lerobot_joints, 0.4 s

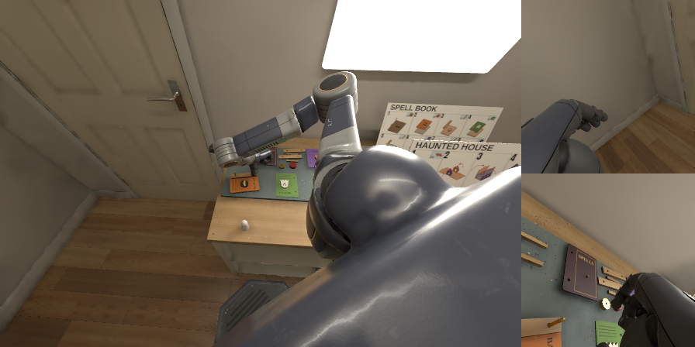R joints 48 92 -115 103 56 -102 126, 428 -351 98, -15 -21 -97, 34 -93 15, 27, tips 16 18 107, 16 76 107, 6 44 74, -10 40 66, -21 39 60. L joints 96 46 -25 136 68 -110 27, 310 393 299, 35 -11 -93, -84 -48 -25, 96, tips 15 12 123, 21 -106 124, 4 -106 125, -13 -107 122, -28 -104 102. Torso joints 574. Base. Head -41 52. Camera 89 -50 629, 46 -41 -79, -66 -75 0
{"right_j1.pos": 47.8, "right_j2.pos": 91.5, "right_j3.pos": -115.4, "right_j4.pos": 103.0, "right_j5.pos": 56.2, "right_j6.pos": -101.9, "right_j7.pos": 126.0, "right_grip.pos": 29, "right_thumb_x.pos": 16.0, "right_thumb_y.pos": 17.6, "right_thumb_z.pos": 106.6, "right_index_x.pos": 16.1, "right_index_y.pos": 76.5, "right_index_z.pos": 107.4, "right_middle_x.pos": 6.1, "right_middle_y.pos": 43.6, "right_middle_z.pos": 74.1, "right_ring_x.pos": -10.2, "right_ring_y.pos": 40.4, "right_ring_z.pos": 65.8, "right_little_x.pos": -21.2, "right_little_y.pos": 39.0, "right_little_z.pos": 59.7, "left_j1.pos": 96.2, "left_j2.pos": 45.9, "left_j3.pos": -24.7, "left_j4.pos": 136.5, "left_j5.pos": 68.0, "left_j6.pos": -110.0, "left_j7.pos": 26.5, "left_grip.pos": 100, "left_thumb_x.pos": 15.0, "left_thumb_y.pos": 12.0, "left_thumb_z.pos": 123.1, "left_index_x.pos": 21.1, "left_index_y.pos": -105.6, "left_index_z.pos": 124.2, "left_middle_x.pos": 4.0, "left_middle_y.pos": -106.2, "left_middle_z.pos": 125.3, "left_ring_x.pos": -12.6, "left_ring_y.pos": -106.9, "left_ring_z.pos": 121.5, "left_little_x.pos": -28.2, "left_little_y.pos": -104.4, "left_little_z.pos": 102.2, "t1.pos": 574.5, "forward.pos": 0.0, "left.pos": 0.0, "turn_left.pos": 0.0, "pan.pos": -41.3, "tilt.pos": 51.7}

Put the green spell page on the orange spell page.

{"right_j1.pos": 53.1, "right_j2.pos": 91.3, "right_j3.pos": -116.1, "right_j4.pos": 101.9, "right_j5.pos": 66.3, "right_j6.pos": -104.5, "right_j7.pos": 150.0, "right_grip.pos": 29, "right_thumb_x.pos": 15.7, "right_thumb_y.pos": 17.4, "right_thumb_z.pos": 106.5, "right_index_x.pos": 16.5, "right_index_y.pos": 75.9, "right_index_z.pos": 107.1, "right_middle_x.pos": 6.1, "right_middle_y.pos": 43.6, "right_middle_z.pos": 73.8, "right_ring_x.pos": -10.3, "right_ring_y.pos": 40.4, "right_ring_z.pos": 65.6, "right_little_x.pos": -21.2, "right_little_y.pos": 39.2, "right_little_z.pos": 59.4, "left_j1.pos": 96.2, "left_j2.pos": 45.7, "left_j3.pos": -24.8, "left_j4.pos": 136.5, "left_j5.pos": 67.9, "left_j6.pos": -109.9, "left_j7.pos": 26.4, "left_grip.pos": 100, "left_thumb_x.pos": 15.0, "left_thumb_y.pos": 11.9, "left_thumb_z.pos": 123.1, "left_index_x.pos": 21.1, "left_index_y.pos": -105.6, "left_index_z.pos": 124.2, "left_middle_x.pos": 4.0, "left_middle_y.pos": -106.2, "left_middle_z.pos": 125.3, "left_ring_x.pos": -12.6, "left_ring_y.pos": -106.9, "left_ring_z.pos": 121.5, "left_little_x.pos": -28.2, "left_little_y.pos": -104.3, "left_little_z.pos": 102.2, "t1.pos": 575.2, "forward.pos": 0.1, "left.pos": 0.0, "turn_left.pos": 0.0, "pan.pos": -41.2, "tilt.pos": 51.7}
